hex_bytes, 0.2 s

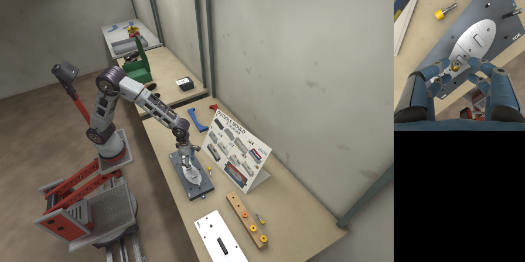R -154 930 714, 0 100 -6, -32 -6 -95, 33, tips 18 -25 146, 18 24 146, -18 25 146, -18 -25 146. Base. Camera 1035, -8 69 72, 99 11 0

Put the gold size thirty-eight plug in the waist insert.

8047FE863847809AF0BC7800800800800800800800800800800800800800800800
